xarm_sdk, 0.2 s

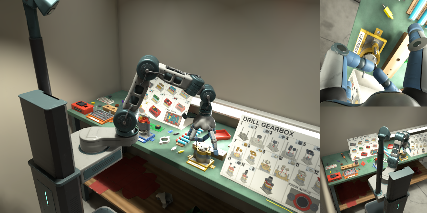R 377 -429 106, -1 0 -100, 93 -36 -1, 5, tips 0 -12 128, 102 0 154, 0 12 128, -102 0 153. Base. Camera -611 -928 791, 72 56 -41, 62 -79 1
arm.set_servo_cartesian([377.5, -429.4, 106.1, -179.5, 0.0, 68.7])
arm.set_gripper_position(26)
arm.move_thumb(0.0, -11.9, 128.0)
arm.move_index(101.9, 0.0, 153.5)
arm.move_middle(0.0, 12.0, 128.4)
arm.move_ring(-101.7, 0.0, 153.4)
base.move(0.0, 0.0, 0.0)

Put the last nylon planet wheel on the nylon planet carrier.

arm.set_servo_cartesian([376.9, -429.1, 94.4, -179.8, 0.3, 68.6])
arm.set_gripper_position(0)
arm.move_thumb(0.0, -10.2, 126.0)
arm.move_index(101.6, 0.0, 153.7)
arm.move_middle(0.0, 8.2, 124.8)
arm.move_ring(-101.8, 0.0, 153.3)
